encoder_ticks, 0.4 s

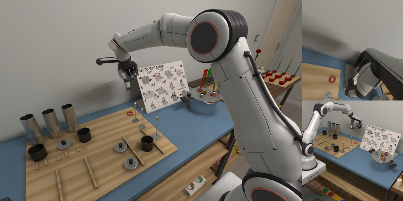R joints -6 32 74 -49 58 28, 795 -11 200, -8 -16 -98, 91 -42 0, 28, tips 23 32 155, 23 101 156, 9 62 105, -14 57 93, -31 55 84. Torso joints 527. Base. Camera 79 341 571, 70 -51 -50, -58 -82 2
1980,2411,2889,1487,2712,2369,28,23,32,155,23,101,156,9,62,105,-14,57,93,-31,55,84,527,0,0,2048

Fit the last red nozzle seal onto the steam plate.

1981,2460,2971,1447,2584,2519,28,23,32,155,23,101,156,9,62,105,-14,57,93,-30,55,84,527,0,0,2048
